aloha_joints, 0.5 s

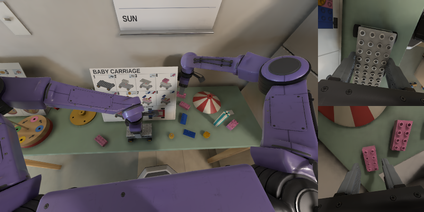R joints 108 31 51 77 -44 -79 -4, 592 -219 64, 0 0 -100, -88 47 0, 46. L joints 115 27 57 124 78 72 -25, 358 64 60, 1 1 -100, -100 8 -1, 63. Torso joints 695. Base. Camera 120 -9 619, 55 -7 -83, -12 -99 0
[2.008, 0.466, 0.988, 2.170, 1.354, 1.252, -0.437, 0.67, 1.891, 0.546, 0.890, 1.344, -0.769, -1.375, -0.070, 0.49, 0.695, 0.000, 0.000, 0.000]

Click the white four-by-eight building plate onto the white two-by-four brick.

[2.003, 0.468, 0.987, 2.167, 1.361, 1.251, -0.443, 0.55, 1.810, 0.514, 0.864, 1.302, -0.820, -1.276, -0.103, 0.49, 0.695, 0.000, 0.000, 0.001]
